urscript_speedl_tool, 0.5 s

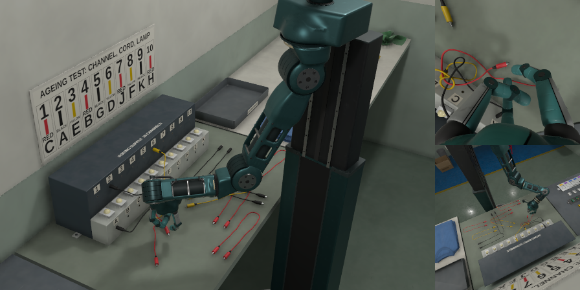R -126 1168 1367, 5 98 20, -26 20 -94, 27, tips 0 30 106, 15 9 152, -16 9 152. Base. Camera 2009, 1 53 84, 100 -3 0

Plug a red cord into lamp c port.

speedl(in_tool([0.004, -0.002, 0.011, 0.17, -0.21, -0.79]), a=5)
rq_move(209)
set_thumb([0.000, 0.000, 0.000])
set_index([0.000, 0.000, 0.000])
set_middle([0.000, 0.000, 0.000])
set_base([0.000, 0.000, 0.000])
